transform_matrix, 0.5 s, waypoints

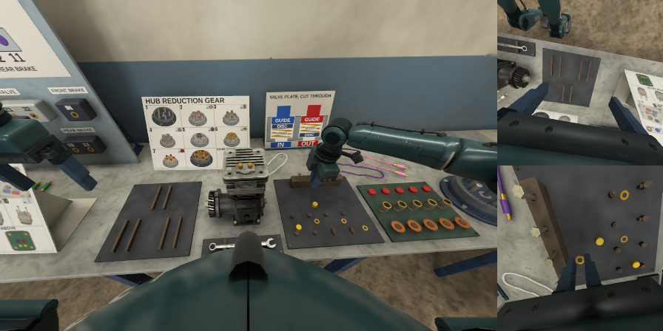R 471 -229 865, 0 0 -100, -100 -6 0, 16. L 301 356 1079, 0 0 -100, 0 100 0, 110. Base. Head 0 46. Camera 110 0 1322, 70 0 -72, 0 -100 0
right matrix: 0.057 -0.998 0.001 0.471 -0.998 -0.057 0.005 -0.229 -0.005 -0.002 -1.000 0.865; gripper: 0.016
left matrix: -1.000 0.000 -0.001 0.301 0.000 1.000 -0.001 0.356 0.001 -0.001 -1.000 1.079; gripper: 0.110
base: 0.000 0.000 0.000
head: -0.002 0.800

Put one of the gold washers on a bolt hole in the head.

right matrix: 0.058 -0.998 -0.003 0.440 -0.998 -0.058 0.005 -0.144 -0.005 0.002 -1.000 1.037; gripper: 0.013
head: -0.003 0.798
